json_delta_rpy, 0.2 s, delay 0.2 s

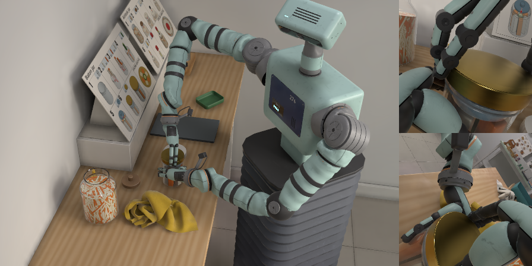R 364 -236 124, 8 1 -100, 34 94 4, 81, tips 14 -7 104, 19 88 105, 3 86 105. L 367 -234 62, -22 -84 -50, -97 26 -1, 77, tips 13 7 104, 17 -85 106, 4 -79 106. Base. Camera 934 1136 1383, -35 -71 -61, -90 43 2

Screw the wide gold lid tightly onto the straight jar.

{"right": {"position": {"x": -1.1, "y": -0.3, "z": -0.8}, "rotation": {"roll": -0.2, "pitch": 0.3, "yaw": -15.8}, "grip": 0.83}, "left": {"position": {"x": 0.0, "y": -0.3, "z": -0.1}, "grip": 0.77}}
